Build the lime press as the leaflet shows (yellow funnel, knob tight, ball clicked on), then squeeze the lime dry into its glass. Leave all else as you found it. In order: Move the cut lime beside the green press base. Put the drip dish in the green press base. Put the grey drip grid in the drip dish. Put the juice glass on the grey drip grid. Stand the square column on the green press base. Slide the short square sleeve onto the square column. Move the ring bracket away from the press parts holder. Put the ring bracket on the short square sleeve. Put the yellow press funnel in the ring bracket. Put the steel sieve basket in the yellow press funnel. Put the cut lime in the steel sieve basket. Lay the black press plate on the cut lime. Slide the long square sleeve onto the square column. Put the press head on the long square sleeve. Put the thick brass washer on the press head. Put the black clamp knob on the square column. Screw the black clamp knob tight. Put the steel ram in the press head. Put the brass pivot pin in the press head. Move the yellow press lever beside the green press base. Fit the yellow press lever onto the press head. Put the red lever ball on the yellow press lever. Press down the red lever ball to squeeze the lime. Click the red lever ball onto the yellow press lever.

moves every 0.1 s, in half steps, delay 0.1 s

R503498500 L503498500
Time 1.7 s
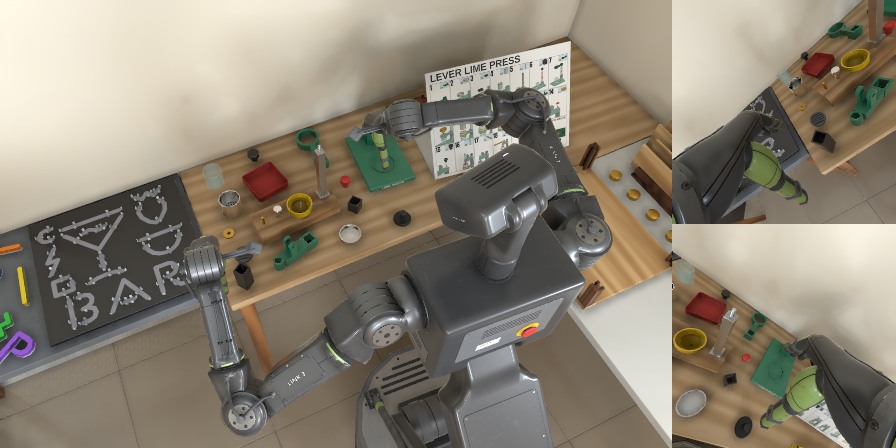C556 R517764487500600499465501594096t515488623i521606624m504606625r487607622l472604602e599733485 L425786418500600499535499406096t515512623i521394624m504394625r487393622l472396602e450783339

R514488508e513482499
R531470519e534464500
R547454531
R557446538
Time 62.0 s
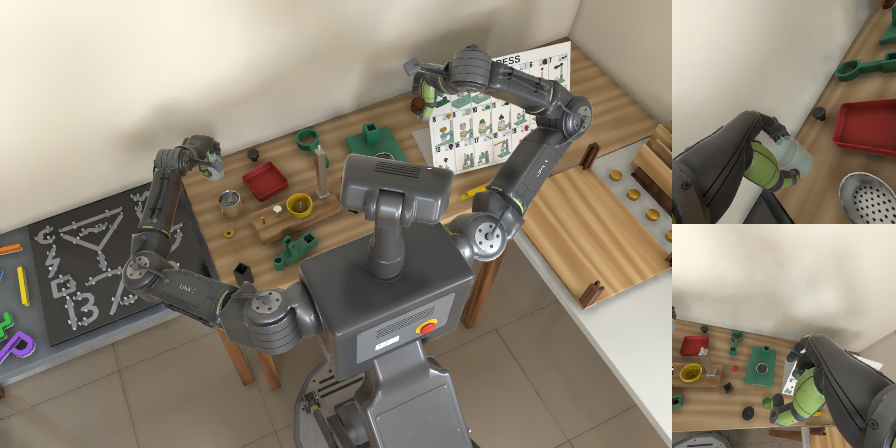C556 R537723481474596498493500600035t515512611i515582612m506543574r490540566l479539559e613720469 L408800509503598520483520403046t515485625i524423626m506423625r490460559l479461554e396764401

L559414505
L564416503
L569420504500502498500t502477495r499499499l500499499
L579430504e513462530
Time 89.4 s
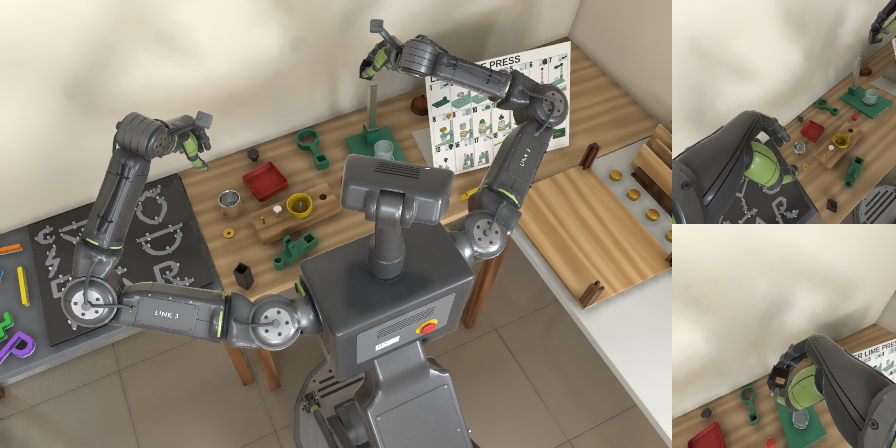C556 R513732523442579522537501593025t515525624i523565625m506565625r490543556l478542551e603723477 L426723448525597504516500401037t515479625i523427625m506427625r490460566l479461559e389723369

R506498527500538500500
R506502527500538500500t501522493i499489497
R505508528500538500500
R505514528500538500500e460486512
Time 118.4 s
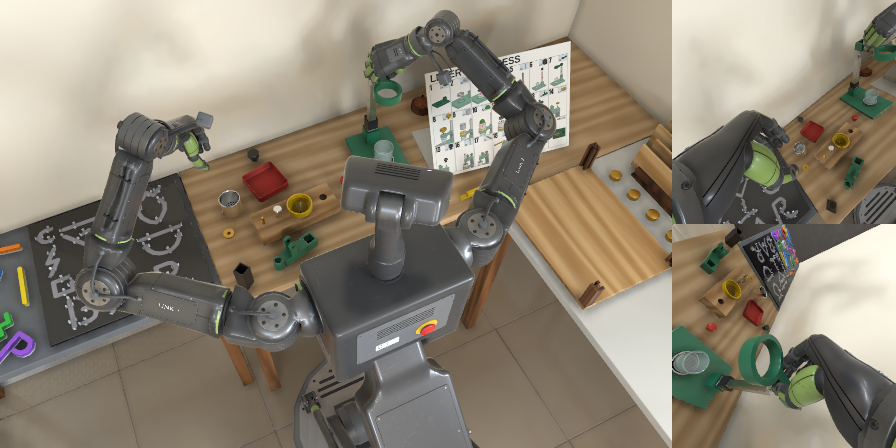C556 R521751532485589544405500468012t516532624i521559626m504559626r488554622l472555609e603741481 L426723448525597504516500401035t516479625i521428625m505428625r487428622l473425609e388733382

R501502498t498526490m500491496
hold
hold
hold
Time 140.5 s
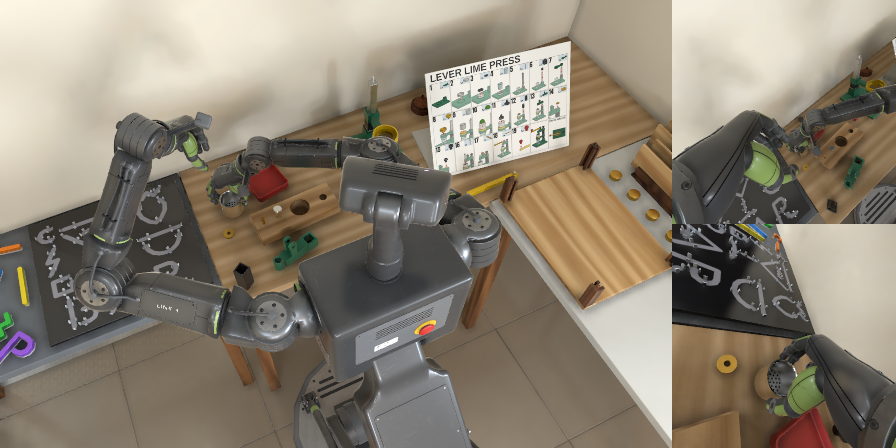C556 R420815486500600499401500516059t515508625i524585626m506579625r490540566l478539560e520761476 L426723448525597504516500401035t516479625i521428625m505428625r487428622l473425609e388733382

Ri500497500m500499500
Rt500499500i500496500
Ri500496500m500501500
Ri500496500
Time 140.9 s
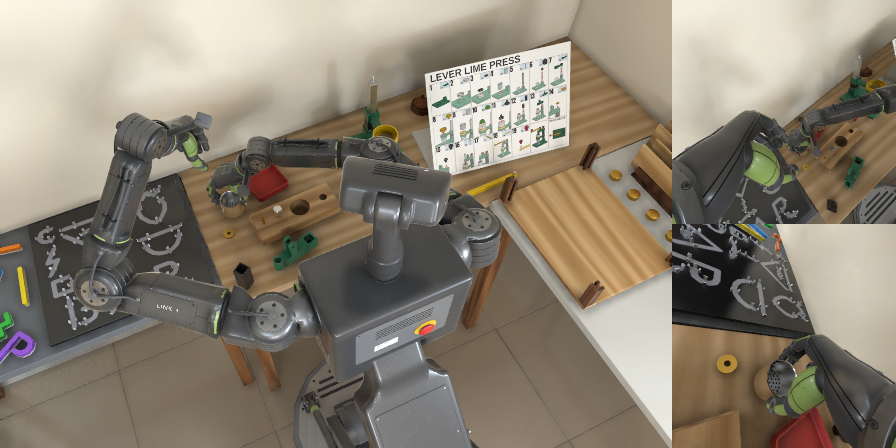C556 R420815486500600499401500516057t515508625i524581626m506578626r490540566l478539560e520761476 L426723448525597504516500401035t516479625i521428625m505428625r487428622l473425609e388733382

Ri500495500
Ri500495500
Ri500494500
Rt500510500i500495499m500495499r500500499l501500499
Rt501523498i499491498m500489497r500500497l501500497
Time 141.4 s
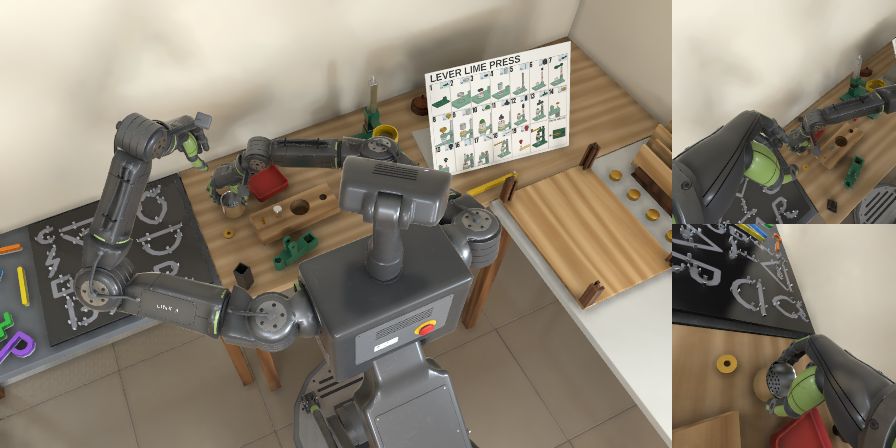C556 R420815486500600499401500516055t515507625i524576626m506578626r490540566l478539560e520761476 L426723448525597504516500401035t516479625i521428625m505428625r487428622l473425609e388733382

Rt502532495i499488497m500486496
Ri498486497r500500497
R502492500t502531494i498483497m499485496r500500497l501500497
R502468500
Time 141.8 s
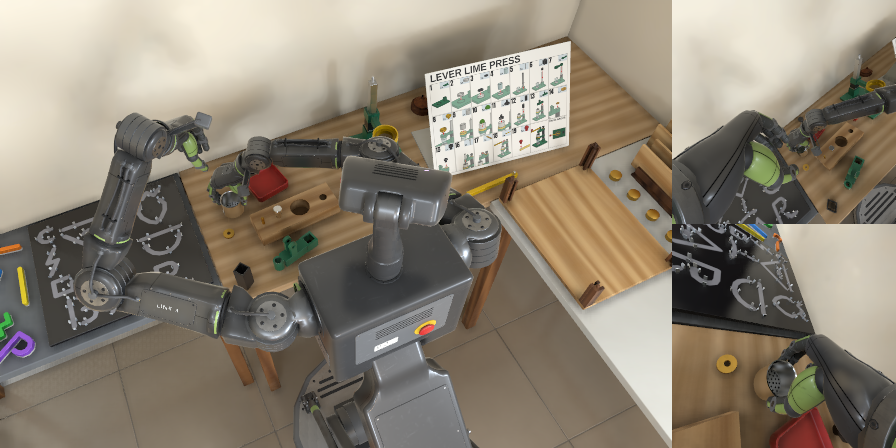C556 R420815486500600499401500516050t515510625i524576625m506576625r490540562l479539557e520761476 L426723448525597504516500401035t516479625i521428625m505428625r487428622l473425609e388733382

R508442500r500500497
R537438510t502530494r500501497l500500498e536464529
R571446520
R591454528500502500500r500501498l500500498
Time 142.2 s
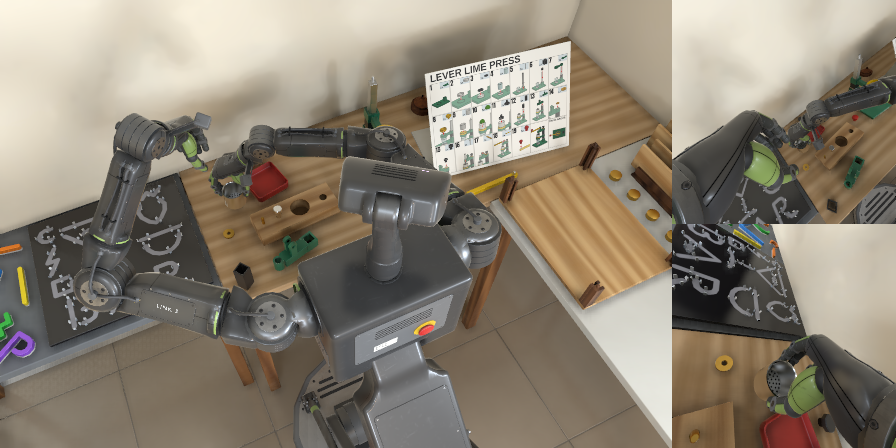C556 R425805488500600499401500516050t515510625i524576626m505575625r490540559l479539554e523756479 L426723448525597504516500401035t516479625i521428625m505428625r487428622l473425609e388733382

R596458531
R596460531
R598460530r499501499l500501499e590480526
R598462530502500500500
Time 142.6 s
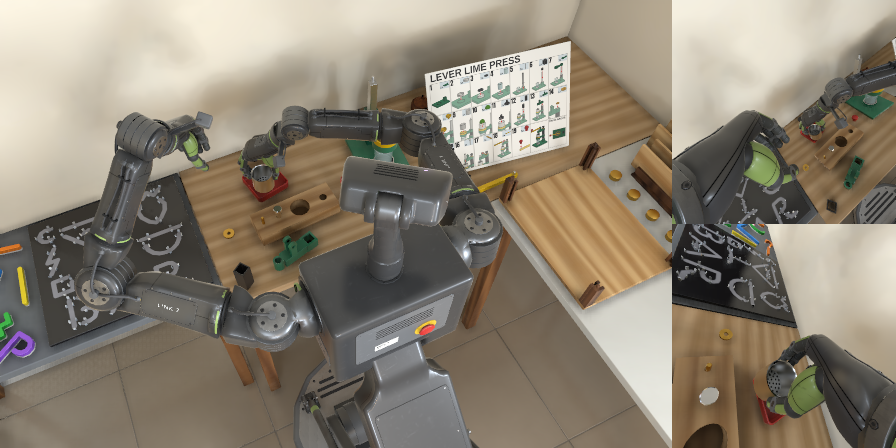C556 R445796495499600499401499517050t515510624i524576626m505575625r491541557l479539552e543752488 L426723448525597504516500401035t516479625i521428625m505428625r487428622l473425609e388733382

R598462530
R598462530r500501499l500501499
R598462530
R598462530500500500500
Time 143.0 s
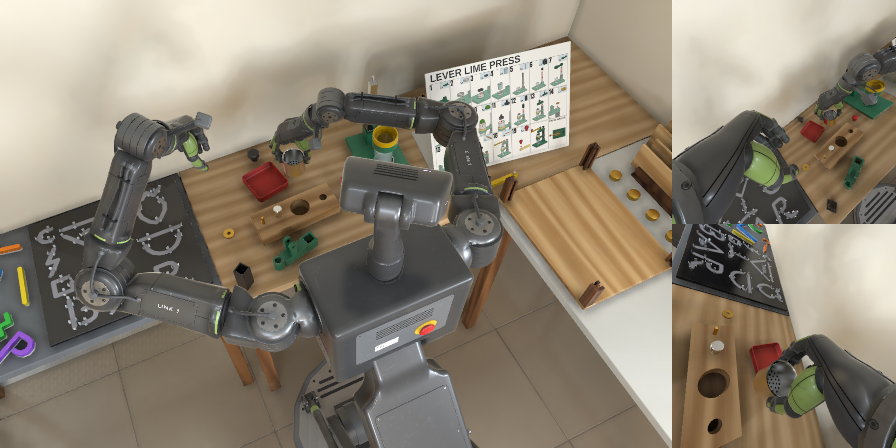C556 R466788502499600501402499517050t515510624i524576626m505575625r490542556l478541551e564749491 L426723448525597504516500401035t516479625i521428625m505428625r487428622l473425609e388733382

R598462530e583486493
R596462531e577482486
R596462531
R597462528502500500500
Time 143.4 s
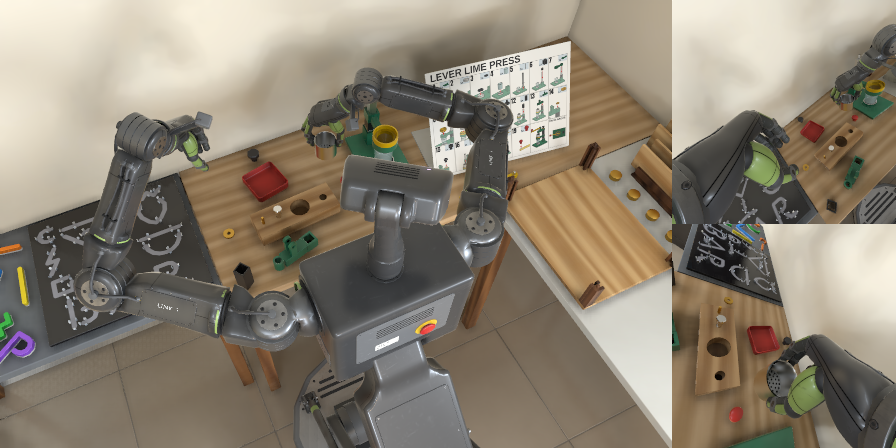C556 R487780509499600501402499517050t515510624i524576626m505575625r490542556l478541551e582746489 L426723448525597504516500401035t516479625i521428625m505428625r487428622l473425609e388733381

R595462529
R598468530
R598476530
R596490531
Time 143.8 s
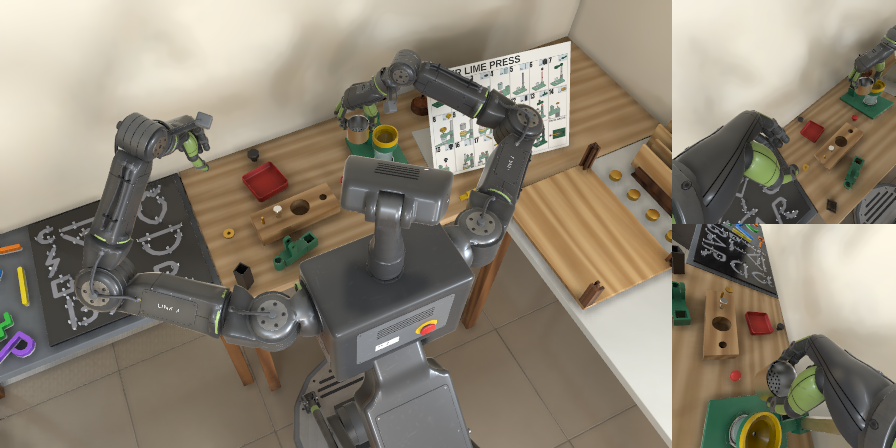C556 R508773516499600502402498517050t515510624i524576626m505575625r490542556l478541551e598745484 L426723448525597504516500401035t516479625i521428625m505428625r487428622l473425609e388733381

R586502527500502500500
R558514517e536502479 Le500502500
R527524508
R506516501
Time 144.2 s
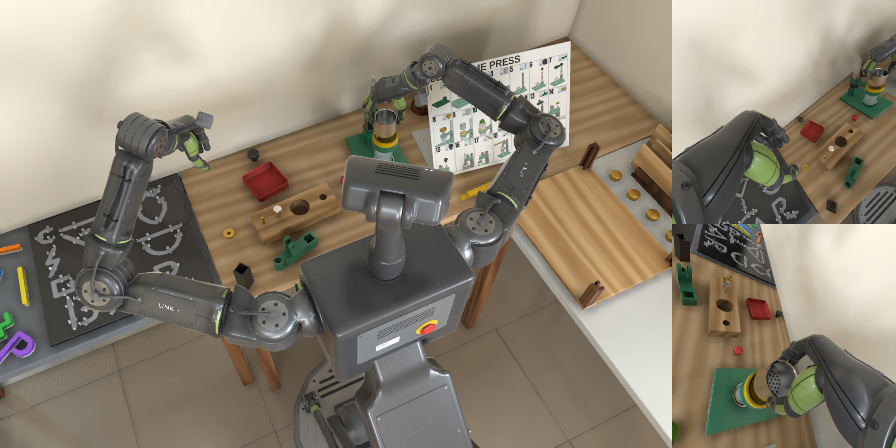C556 R524775521498600502402498518050t515510624i524576626m505575625r490542556l478541551e609746478 L426723448525597504516500401035t516479625i521428625m505428625r487428622l473425609e388733381

R500504498
R500498498
hold
hold
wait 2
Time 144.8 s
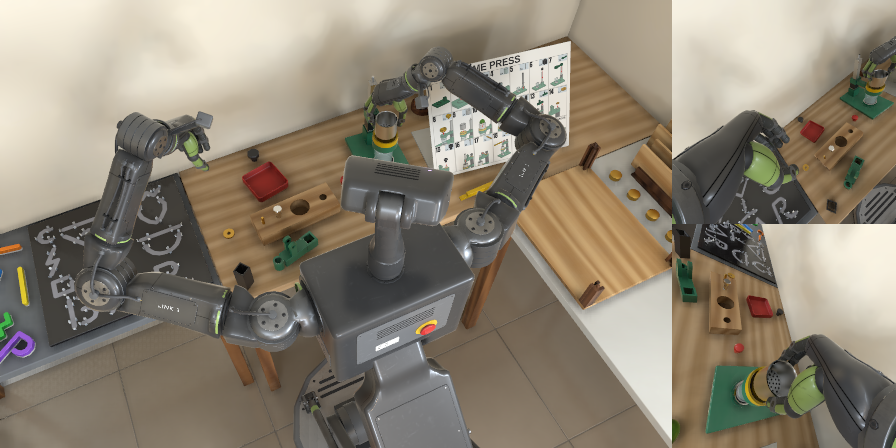C556 R524777521499600502402498518050t515510624i524576626m505575625r490542556l478541551e609747477 L426723448525597504516500401035t516479625i521428625m505428625r487428622l473425609e388733381

R498498499t501530494m501486496r500501500l500501500
hold
hold
hold
R501506498
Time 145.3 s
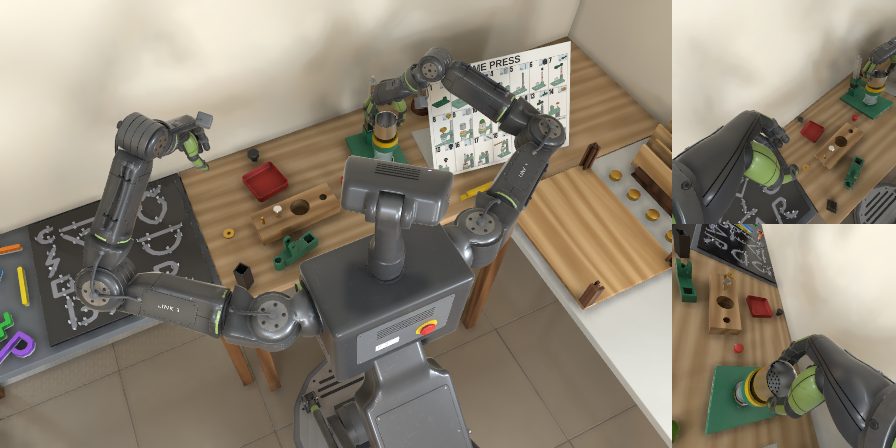C556 R524777522499600502402498518050t515510624i524575626m507575625r490543556l478542551e609747478 L426723448525597504516500401035t516479625i521428625m505428625r487428622l473425609e388733381

R501514498499500502500
R501516498
R502514500
R500514498
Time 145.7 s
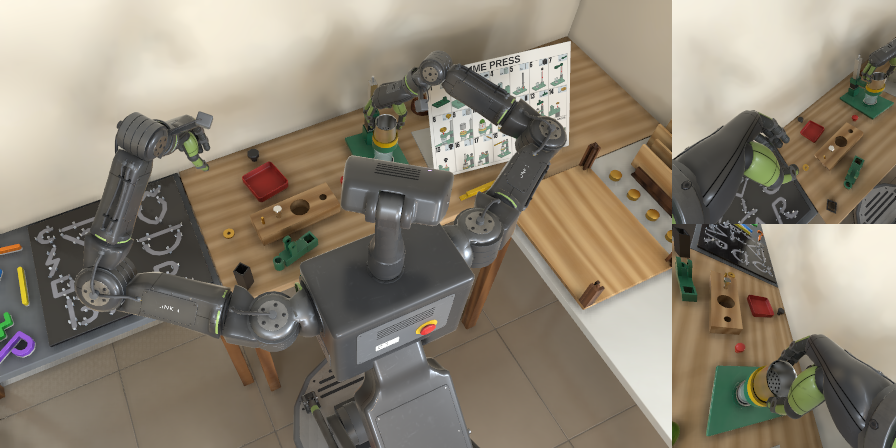C556 R524780521498600501402497518050t515510624i524575626m507575625r490543556l478542551e610748477 L426723448525597504516500401035t516479625i521428625m505428625r487428622l473425609e388733381

R500510498
R500504498
hold
hold
hold
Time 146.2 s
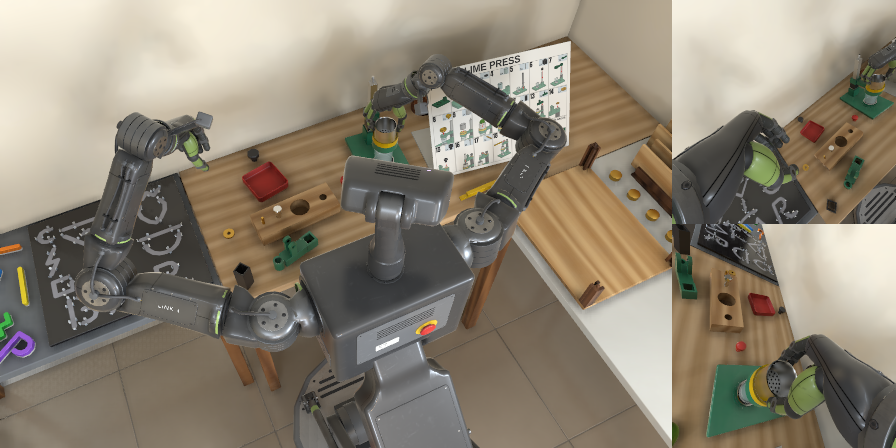C556 R524782521498600501402497518051t515509624i524576626m507575625r490543556l478542551e610749477 L426723448525597504516500401035t516479625i521428625m505428625r487428622l473425609e388733381

hold
Rt501516499i499492499m500493499
R501498498t500501500i500499500m500499500
Rt500498500i500502500m500502500
Rt500496500i500504500m500504500
Rt500492500i500513500m500513500r500499502l500499501
R500492498t500489499i500516499m500516499r500498504l501498505
R501470498t500496500i500511499m500512500r500499503l500499503
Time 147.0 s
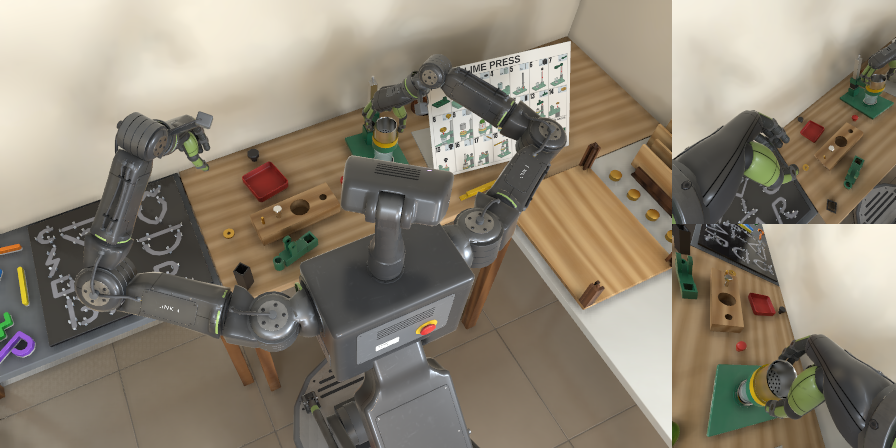C556 R524782521498600501402498518067t514503624i524585626m507584626r490542557l478542552e610749477 L426723448525597504516500401035t516479625i521428625m505428625r487428622l473425609e388733381

R501450498m499505500r500499506l501498505
R501448498t501503500l501499504
R501458498r500499505
R501474498r500500502
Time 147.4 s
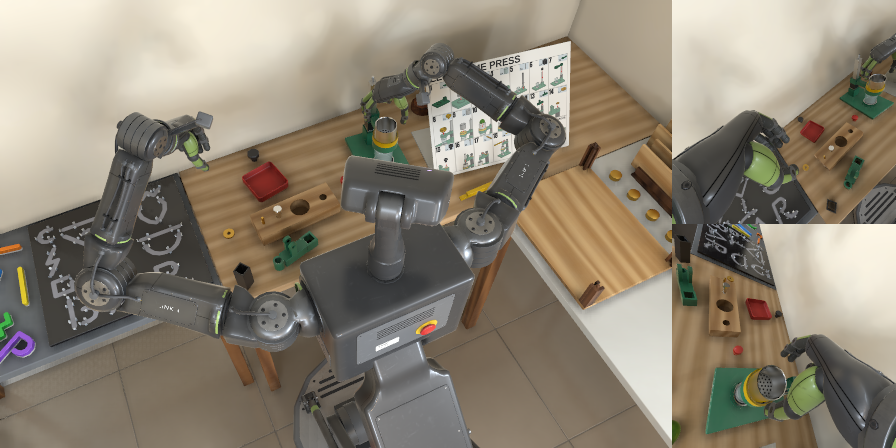C556 R524773521498600501402497518076t515501624i524592625m506592625r490541563l479539558e609746478 L426723448525597504516500401035t516479625i521428625m505428625r487428622l473425609e388733381

Rr500500502l500500501
Rl500500501
hold
R503498495500498500500t500507500i500494500m500495500
R521498475
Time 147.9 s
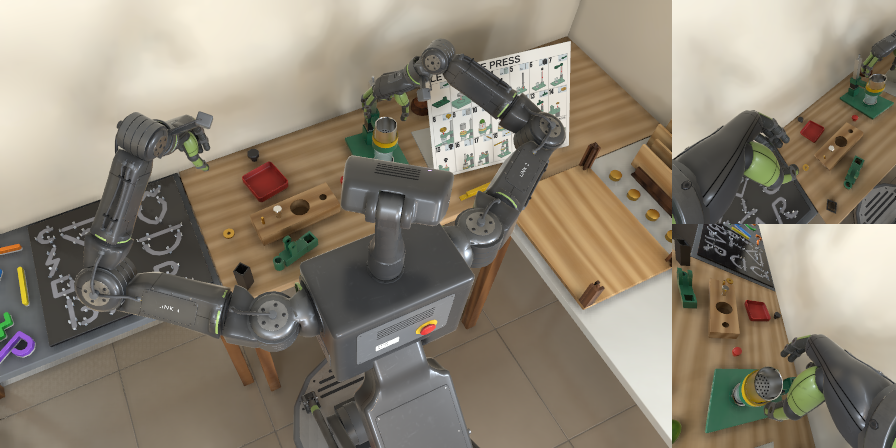C556 R524771521498600501402497518075t515502624i524592625m506592625r490541566l479539559e609746478 L426723448525597504516500401035t516479625i521428625m505428625r487428622l473425609e388733381

R544500451500496498500t500507500i500494500m500495500
R560504434500494498500t500502501i500498501m500499500
R565510427500494500500t500509500i499495500m500496499r500500499l500500499
R563526429500494498500t499501500i500499500m500497500r500499500l500500501
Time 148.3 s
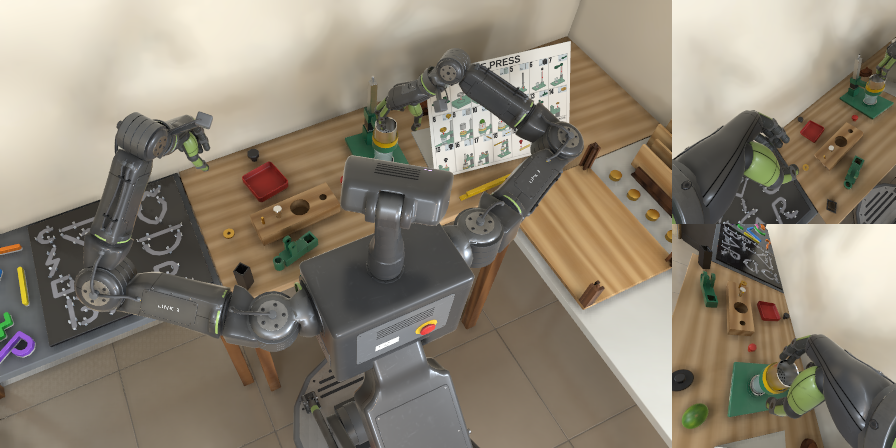C556 R534772510498600501401498515063t516509624i524586626m506587625r490541566l479539559e617746471 L426723448525597504516500401035t516479625i521428625m505428625r487428622l473425609e388733381

R559542435498494499500
R547562446498496499500r500500501l500500501
R537578458t500498500
R526588471500498500500
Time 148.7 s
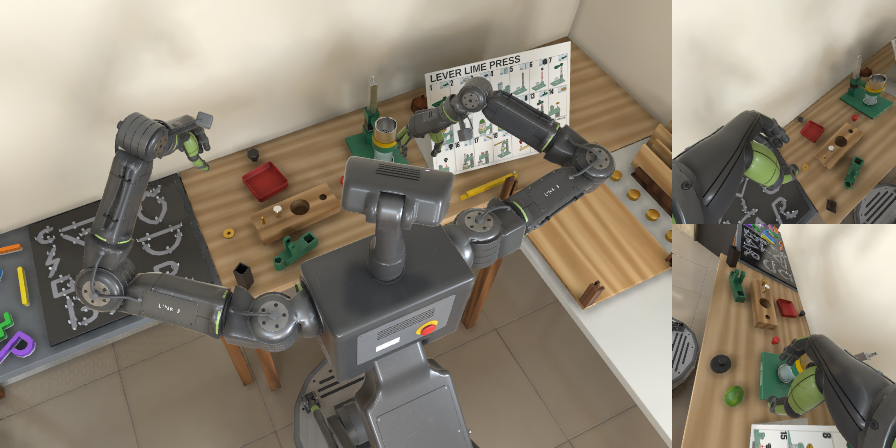C556 R546783497499600500401499512059t515510624i524584625m506584625r490540566l478539560e631747456 L426723448525597504516500401035t516479625i521428625m505428625r487428622l473425609e388733382

R516594482500496500500
R509592488
R508586490
R506564492
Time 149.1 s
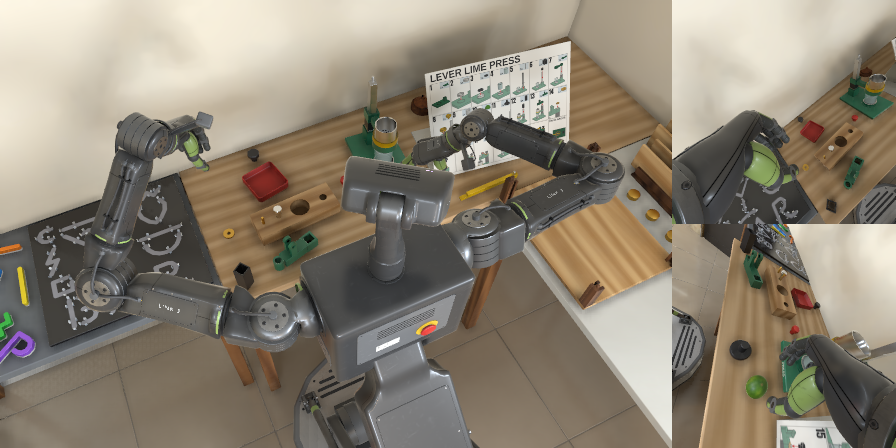C556 R550804493499600500400499510060t515510624i524584625m506584625r490540566l478539560e635747449 L426723448525597504516500401035t516479625i521428625m505428625r487428622l473425609e388733382

R503540495
R501518498
hold
hold
